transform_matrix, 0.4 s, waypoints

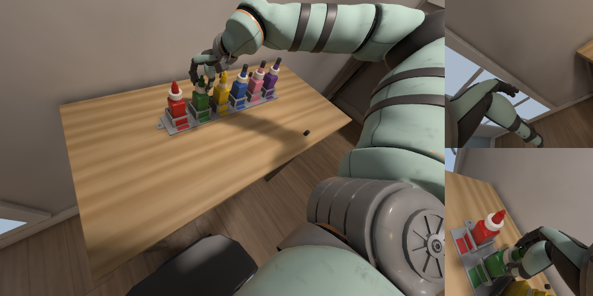R 563 -254 118, -1 0 -100, 94 35 -1, 29, tips 13 20 104, 18 62 105, 3 60 105. L 441 387 285, 0 0 -100, -95 -30 0, 81, tips 13 10 103, 18 -89 104, 3 -90 105. Base. Camera 217 -47 404, 38 -41 -83, -53 -83 17
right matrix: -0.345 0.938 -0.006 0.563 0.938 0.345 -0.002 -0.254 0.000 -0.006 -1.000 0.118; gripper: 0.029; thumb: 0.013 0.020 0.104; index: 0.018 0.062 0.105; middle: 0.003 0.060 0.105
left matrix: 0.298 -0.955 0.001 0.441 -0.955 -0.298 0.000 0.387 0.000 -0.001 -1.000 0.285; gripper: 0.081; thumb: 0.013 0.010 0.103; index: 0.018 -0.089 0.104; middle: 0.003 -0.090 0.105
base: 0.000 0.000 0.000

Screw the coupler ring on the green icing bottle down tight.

right matrix: 0.388 0.921 -0.001 0.563 0.921 -0.388 -0.003 -0.253 -0.003 0.001 -1.000 0.118; gripper: 0.013; thumb: 0.015 0.045 0.095; index: 0.017 0.043 0.100; middle: 0.004 0.051 0.102
left matrix: 0.293 -0.956 -0.001 0.441 -0.956 -0.293 0.002 0.388 -0.002 0.000 -1.000 0.284
